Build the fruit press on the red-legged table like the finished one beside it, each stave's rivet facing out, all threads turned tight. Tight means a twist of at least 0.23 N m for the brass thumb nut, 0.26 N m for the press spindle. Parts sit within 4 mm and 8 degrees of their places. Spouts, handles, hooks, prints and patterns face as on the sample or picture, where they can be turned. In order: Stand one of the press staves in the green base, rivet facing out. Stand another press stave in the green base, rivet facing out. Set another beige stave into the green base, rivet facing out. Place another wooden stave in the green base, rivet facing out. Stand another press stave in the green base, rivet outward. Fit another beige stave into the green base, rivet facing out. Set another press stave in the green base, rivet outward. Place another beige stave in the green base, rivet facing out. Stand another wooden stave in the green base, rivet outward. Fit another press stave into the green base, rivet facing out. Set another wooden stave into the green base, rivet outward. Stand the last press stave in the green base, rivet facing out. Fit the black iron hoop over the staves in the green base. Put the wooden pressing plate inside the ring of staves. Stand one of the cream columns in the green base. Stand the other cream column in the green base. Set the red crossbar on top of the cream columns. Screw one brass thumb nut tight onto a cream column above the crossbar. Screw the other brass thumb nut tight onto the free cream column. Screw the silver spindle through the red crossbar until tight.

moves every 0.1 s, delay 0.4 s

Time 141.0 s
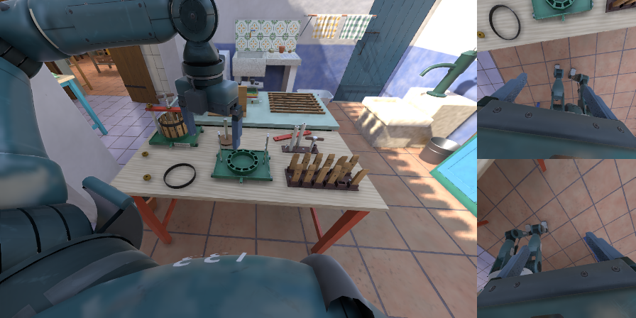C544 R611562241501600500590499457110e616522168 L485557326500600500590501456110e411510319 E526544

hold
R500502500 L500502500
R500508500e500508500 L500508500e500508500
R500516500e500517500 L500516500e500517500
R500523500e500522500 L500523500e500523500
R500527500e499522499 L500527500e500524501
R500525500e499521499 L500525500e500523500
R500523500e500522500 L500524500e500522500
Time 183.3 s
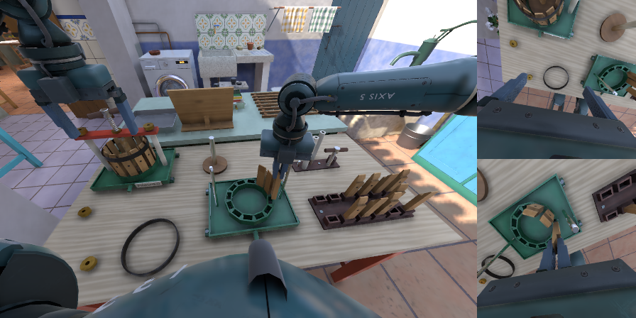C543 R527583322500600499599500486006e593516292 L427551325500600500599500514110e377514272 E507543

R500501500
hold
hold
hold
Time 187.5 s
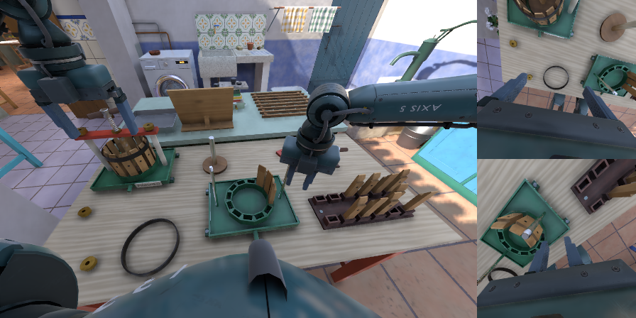C543 R541586316500600500591500460031e604516284 L427551325500600500599500514110e377514272 E507543

R528500495500519500500e517501478
R528499497500519500500
R528499498500519499500
R529500499500520499500
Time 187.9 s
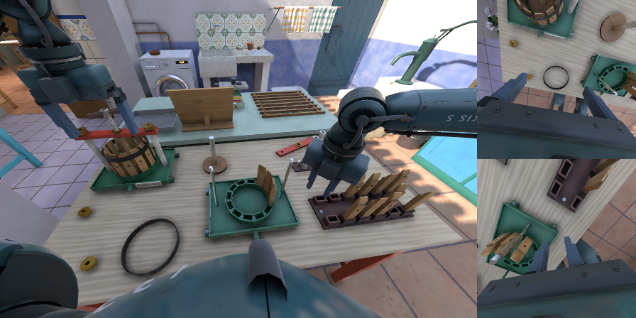C543 R552586312500600500578500438031e614517275 L427551325500600500599500514110e377514272 E507543

R530500501500520500500
R531500503500519500500
R533501503500519499500
R533501504500517499500
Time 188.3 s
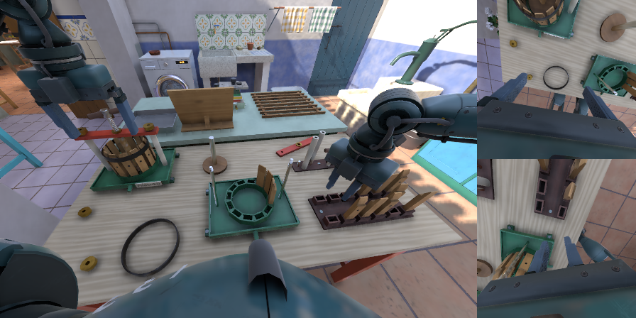C543 R565586310500600500555500416031e621518265 L427551325500600500599500514110e377514272 E507543

R530502503500515500500
R524504503500511500500e505503488
R516506502500507499500
R509506502500504499500
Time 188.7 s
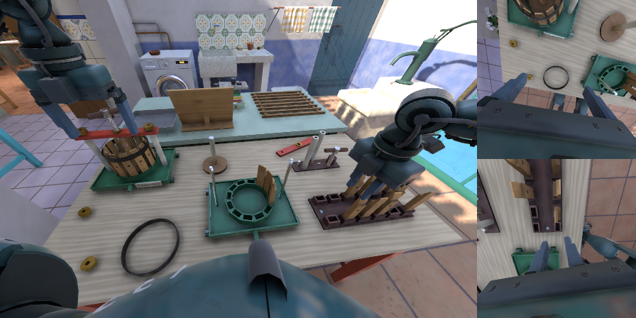C543 R577586311500600500532500405031e626522257 L427551325500600500599500514110e377514272 E507543

R503506500
R501505500
R500504500
hold
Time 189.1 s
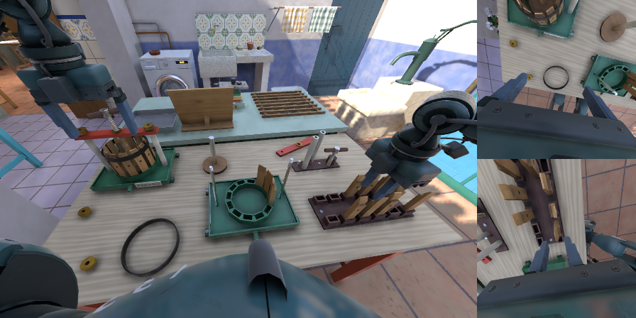C543 R587588312500600500515500401031e629524251 L427550325500600500599500514110e377514272 E507543

hold
hold
R498509500
R498518500
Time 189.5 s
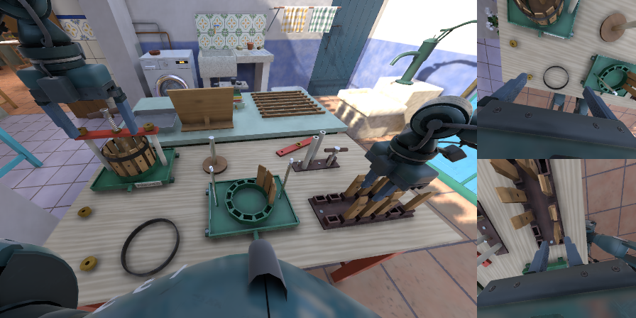C543 R588590312500600499514499401031e629525251 L427550325500600500599500514110e377514272 E507543

R498524500
R499524500
R499518499
R500510500501500501500
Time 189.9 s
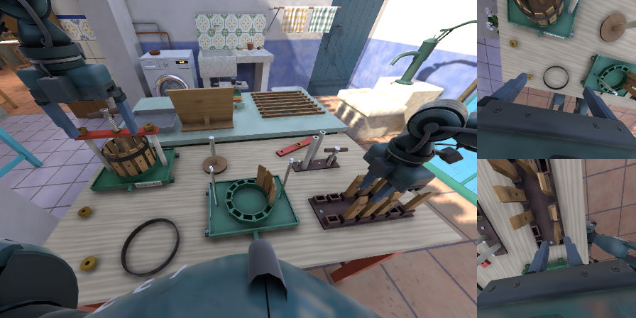C543 R587592312500600500514500401031e629525252 L427550325500600500599500514110e377514272 E507543

hold
hold
hold
R500500500500500500469
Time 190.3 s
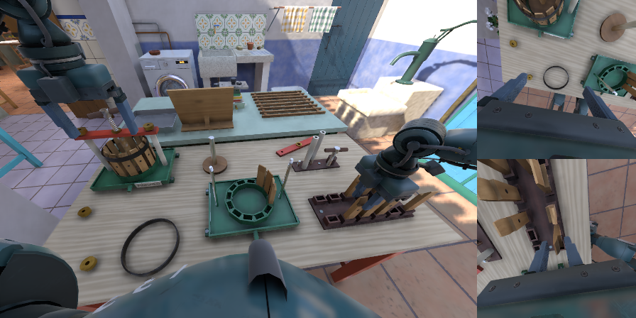C543 R587601312500600499514499401031e629528254 L427550325500600500599500514110e377514272 E507543

R500500500
hold
hold
hold
hold
